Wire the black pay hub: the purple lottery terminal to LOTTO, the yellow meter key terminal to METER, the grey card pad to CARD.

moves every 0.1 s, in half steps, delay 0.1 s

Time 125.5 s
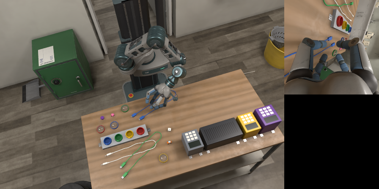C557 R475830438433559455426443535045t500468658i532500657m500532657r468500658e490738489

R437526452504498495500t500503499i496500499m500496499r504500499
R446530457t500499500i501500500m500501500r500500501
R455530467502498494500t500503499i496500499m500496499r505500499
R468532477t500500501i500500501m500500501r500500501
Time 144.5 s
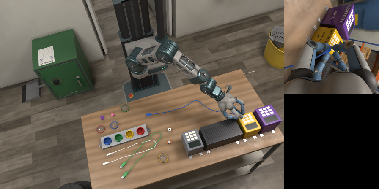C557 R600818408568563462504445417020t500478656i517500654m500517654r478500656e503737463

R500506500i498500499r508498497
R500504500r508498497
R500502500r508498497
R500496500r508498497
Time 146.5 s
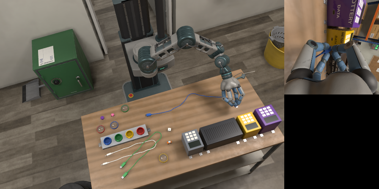C557 R600826430525563426447445435017t500478657i514500653m500514653r478500656e530744490

R518540471498522499500t500502499i504500502m500504502r503498499
R514534465498512499500i505500502m500505502r502498499
R511526468r502498499
R505514481500500500500m500502501r502498499
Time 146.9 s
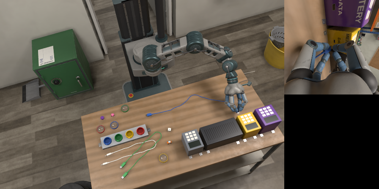C557 R603834424514562423439444444022t500477657i518500655m500518655r477500657e542754491

Rr503498499
R500500500r503498499
Rr503498499
Rr503498499
R504500495502498501500r503499499
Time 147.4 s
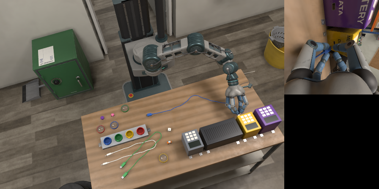C557 R604835422514563423439445443023t500477657i519500655m500519655r477500657e543756489

R511500487504494501500r504499498
R514502482504494501500r504499498
R512502481r504499499
R507500488r503499499
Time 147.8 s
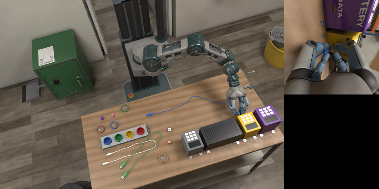C557 R605835420516564425441445441023t500477657i519500655m500519655r477500656e543756487

Rr503499499
Rr504499498
Rr504499498
R502500501r503499499
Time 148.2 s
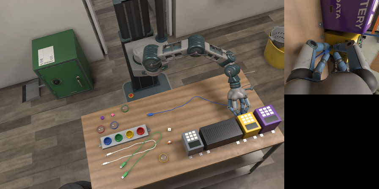C557 R606835418516564425441445441023t500477657i519500655m500519655r477500657e543757486

Rr503499499
R500500500502502501500r503499499
R501500498t500502500r504499499
R502500494502502501500r504499499
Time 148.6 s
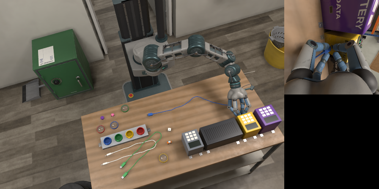C557 R607835418516565425441445441023t500477657i519500655m500519655r477500657e544757486

R503500493r504499498
R501500492t500502499r503499498
R500500494r504498498
R501500492t500503499i500500501m500499500r505498498
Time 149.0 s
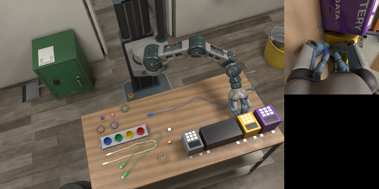C557 R607835418515565426441446440023t500477657i518500655m500519655r477500656e544757486

R500500489t500504498m500498499r507498497
Rt500505498i499500500m500497499r508498497
Rt500505498i499500500r509498497
Rt500505498i499500500m500496499r510498496
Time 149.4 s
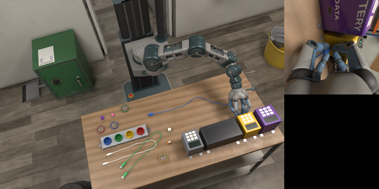C557 R607835417515565426441446440020t500478657i516500654m500517654r477500656e544757485

Rm500497499r510498496
Rr509498496
Ri501500500r509498496
R498502493t500511495i493500497m500492496r517498492
R497504490t500518491i483500490m500483489r527498485
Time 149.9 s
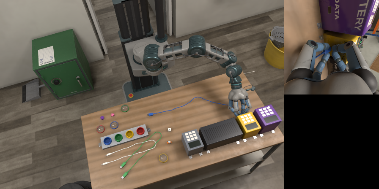C557 R607835417515566426441446440016t500478657i515500654m500513653r478500656e544757485

R497506486t500519490i480500487m500482488r529498483
R497504481r528498483
R496504477r528498483
R495502474494502498500r528498483
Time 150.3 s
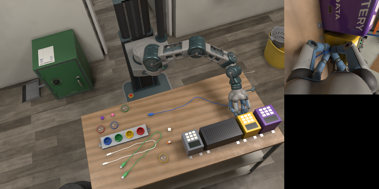C557 R607836417515566426441446440010t500479656i510500652m500508650r479500655e544758485

R496504473489502496500r528498483
R495504474479502494500r528498483
R496502473471502491500
R495502474469502490500
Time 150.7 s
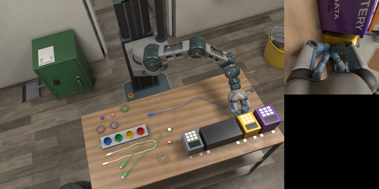C557 R607836416517558421440442445010t500480656i510500651m500508650r480500655e545760486

R495500474477502493500
R496500473491502496500
R496500473500502500500
hold
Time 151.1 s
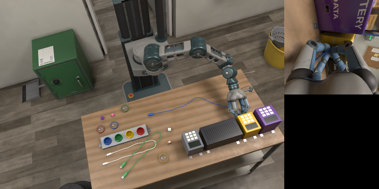C557 R607836416519550415438439450009t500480656i510500651m500508650r480500655e547764489

R496500473
hold
R498500473
hold
R497500475t500514493i488500492m500489493r521500488
R499500487t500505498i496500498m500496498r507500497
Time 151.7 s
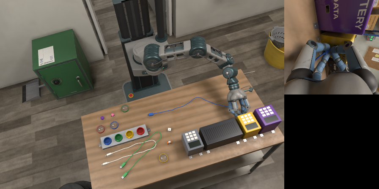C557 R607836416519551416439439450010t500480656i510500651m500508650r479500655e547763488

R500502500t500499500i501500500m500501500r499500500
R498506510491500496500t500497500i503500500m500503500r498500500
R495512518484496496500
R494516526480494497500
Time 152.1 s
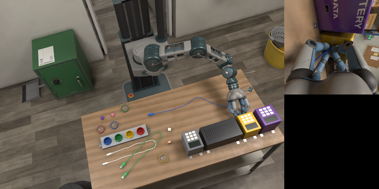C557 R607837416519547414438438452016t500476656i513500652m500511651r477500656e547764490

R495514530480492497500
R495512530480492497500
R492512525482494495500t500501500i503500501m500504501
Rt500499501i508500504m500509504r499500501
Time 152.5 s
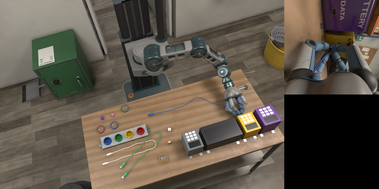C557 R606839422525534409438434458017t500476656i513500651m500512651r477500656e548770495

R497502503496500499500t500498501i510500504m500511505r498500501
Ri509500504m500510504r497500501
R499500497t500498501i506500503m500507503r498500501
Ri504500502r498500501
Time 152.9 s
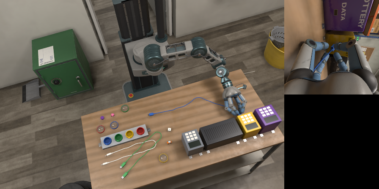C557 R606840423526531409438433460030t500474657i523500656m500523656r475500656e548773497

R498500499m500503502
Rt500505500i495500501m500496501r505500501
R498502499t500512500i489500500m500489500r511500500
R496504499t500512500i488500500m500488500r512500500
Rt500504499i495500498m500495498r505500498
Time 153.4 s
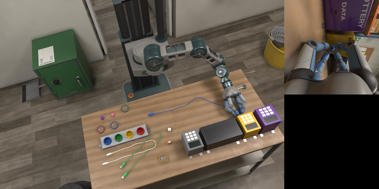C557 R605840423526531409438433460024t500479658i521500658m500522658r478500658e548773497

Rt500511494i481500490m500482490r519500490
Rt500503499i495500498m500495498r505500498
R501500498t500512495i483500491m500483491r517500491
R501498492t500508496i488500494m500488494r512500494
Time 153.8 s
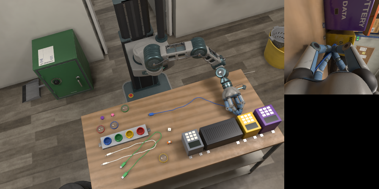C557 R605840423526531409438433460004t500488655i510500655m500511654r489500655e548773497

R502496484t500504498i494500497m500495497r506500497
R501496477t500501499i498500499m500499500r502500499
R499498470t500501500
R499500465m500499500
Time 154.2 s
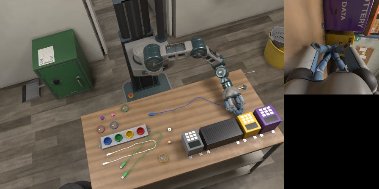C557 R606840423526531409438433459001t500488655i509500654m500509654r489500655e548773497

R495502457t500503499i498500499m500498500r504500499
R494504455i497500499m500498499r506500498
R495504453t500504498i496500499m500496499r507500497
R495504453t500505497i495500498m500495498r508500496
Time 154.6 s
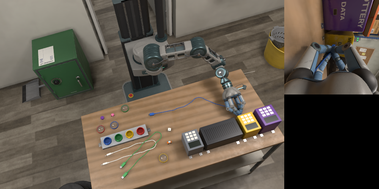C557 R606839422527531409439433458001t500488656i508500653m500508653r488500655e548773496

Rt500506497i493500497m500494498r510500495
Ri492500497m500493497r511500495
R495504453t500507496i491500496m500492496r512500494
Rt500508496i490500496m500491496r513500494
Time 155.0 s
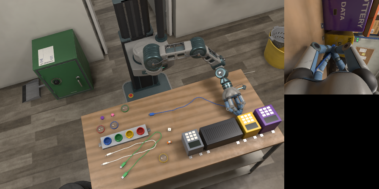C557 R605839422528531409439433458001t500488655i508500653m500508653r488500655e548772496

R496502460t500509496i489500495m500490496r514500493
R499502476t500509495i488500494m500489495r515500492e500512489
R500502489t500510495i487500493m500488494r516500491
R501500498t500511494i486500492m500487492r517500490
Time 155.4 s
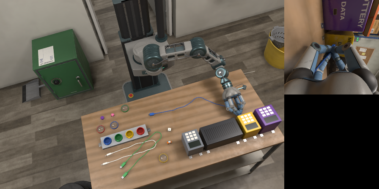C557 R605839422527531409438433459000t500488655i508500653m500508653r489500655e547773496

R501500503i485500491m500486491r518500489
R499500502t500512493i484500491m500485491r519500489
R500500500t500513493i483500490m500484490r520500488
R501500503t500514492i482500489m500483489r521500487
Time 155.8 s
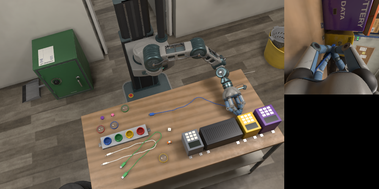C557 R605839423526531409438433460000t500488656i508500653m500507653r489500655e548773496

Rt500511494i486500492m500487492r517500490
Rt500509494i488500493m500488493r515500491
R502498501t500502497i496500497m500497497r507500495
R502498501t500488500i513500502m500513502r490500500
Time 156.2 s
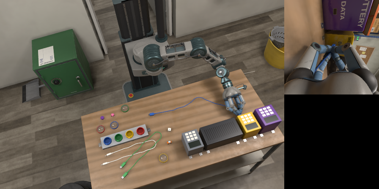C557 R605839423525531408438433460001t500488656i508500654m500508653r489500655e548774497

Rt500480502i525500504m500525504r479500502
R499496502t500480503i525500504m500525504r478500502
R497496501m500516502r485500502
R495496502m500506501r494500501
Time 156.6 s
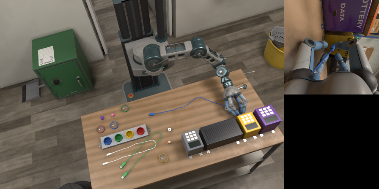C557 R606839423526531409438433459043t500468657i530500657m500531657r469500657e548773497

R491490518i502500500
R489480532
R487458538500502500500
R482438534500506500500
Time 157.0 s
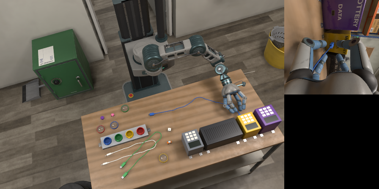C557 R604836428526531409438433459049t500466658i534500657m500534658r466500658e547771499

R460426530504516501500
R439428525506528502500
R423438521507536503500
R419452520508540501500
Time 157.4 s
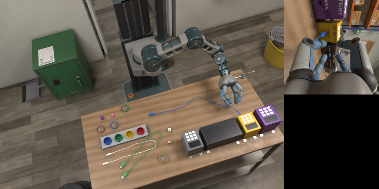C557 R594821434513534407433433466049t500466658i534500657m500534658r466500658e542759503

R418462517508540501500e500462511
R418470513508540501500e508454507
R417476510509540499500e507452503
R417482508507540498500e511462500
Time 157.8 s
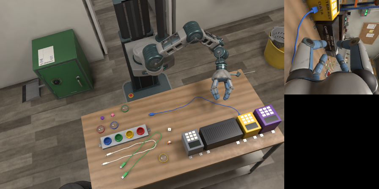C557 R577814437488540409426435481049t500466658i534500657m500534658r466500658e541750505

R419486509507540498500e510466497
R422490508507540498500e509470493
R421494505510540497500e506472485
R421498504508540497500e500472483
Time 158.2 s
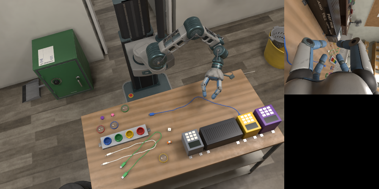C557 R559811439465544417422437499049t500466658i534500657m500534658r466500658e541742505

R421500504508540497500e501472481
R421502504508540497500e496474477
R420504501506540496500e491472475
R418506500507538494500e485478468
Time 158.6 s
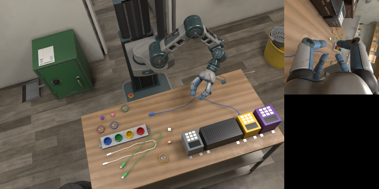C557 R542812440446550433423439517049t500466658i534500657m500534658r466500658e540735501

R421510499507538494500e476482463
R420514497507538494500
R417518493505538493500
R415522493505538493500
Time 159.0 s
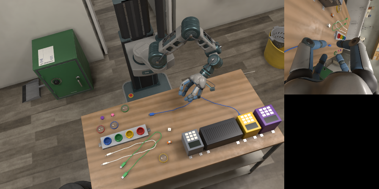C557 R525814440432555452427441535049t500466658i534500657m500534658r466500658e536731494

R414526490505538493500
R413532487505538493500
R416538484503536493500
R423542483503532493500
